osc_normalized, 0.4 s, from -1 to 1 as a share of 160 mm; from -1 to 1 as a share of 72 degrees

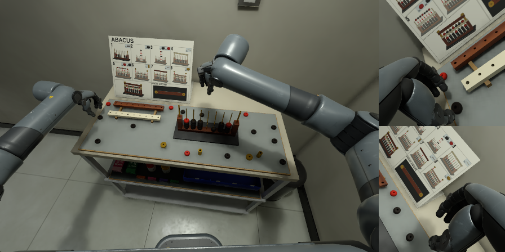R 652 -86 208, 0 -1 -100, 96 27 0, 34, tips 17 22 124, 26 72 125, 6 72 124, -13 41 66. L 672 420 70, 1 0 -100, -99 15 -1, 34, tips 17 -22 124, 26 -72 124, 6 -72 124, -13 -40 67. Camera 126 -2 635, 61 -2 -79, -3 -100 0

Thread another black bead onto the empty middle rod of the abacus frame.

[0.107, 0.036, -0.422, -0.003, -0.002, 0.059, 0.30, 0.000, 0.000, 0.000, 0.000, 0.000, 0.000, 0.000, 0.000, 0.000, 0.000, 0.000, 0.000, 0.000, -0.001, 0.000, 0.000, 0.000, 0.000, 0.29, 0.000, 0.000, 0.000, 0.000, 0.000, 0.000, 0.000, 0.000, 0.000, 0.000, 0.000, 0.000]
